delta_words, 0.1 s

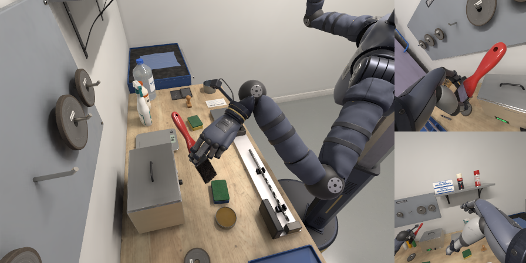R 355 87 982, -47 52 -71, -87 -39 29, 96, tips 15 -12 123, 21 106 124, 4 106 125, -13 107 122, -28 104 102. L -3 446 373, -39 91 -12, 53 33 78, 43, tips 16 -17 124, 24 -77 125, 7 -74 125, -10 -43 56, -22 -42 51. Camera 792, -2 69 73, 100 3 0

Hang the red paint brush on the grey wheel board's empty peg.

R right 0 L left 6 up 15 near 27 tipaway 3 ccw 9 tipleft 1 close 15t504465489i497521495m499516495r500500500l501501501
